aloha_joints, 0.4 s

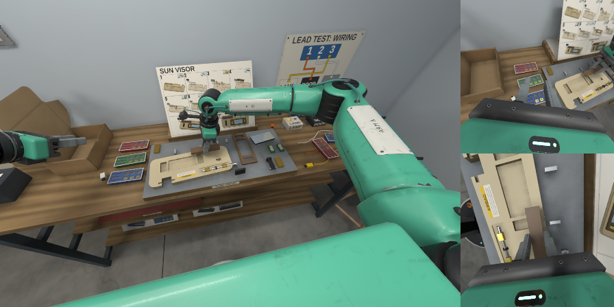R joints 92 22 -99 90 -83 71 -27, 611 -7 80, -1 21 -98, 100 5 0, 27. L joints 105 88 -99 127 77 -42 -160, 558 365 240, 73 -34 -59, -43 -90 -1, 30. Torso joints 620. Base. Head -12 48. Camera 132 -14 559, 65 -14 -74, -20 -98 0
[1.828, 1.542, -1.726, 2.218, 1.338, -0.741, -2.786, 0.27, 1.600, 0.384, -1.724, 1.563, -1.455, 1.236, -0.465, 0.25, 0.620, 0.000, 0.000, 0.000, -0.205, 0.836]

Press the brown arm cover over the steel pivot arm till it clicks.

[1.799, 1.544, -1.734, 2.219, 1.308, -0.714, -2.777, 0.27, 1.604, 0.505, -1.754, 1.850, -1.519, 1.209, -0.323, 0.00, 0.632, 0.000, 0.000, 0.000, -0.205, 0.836]
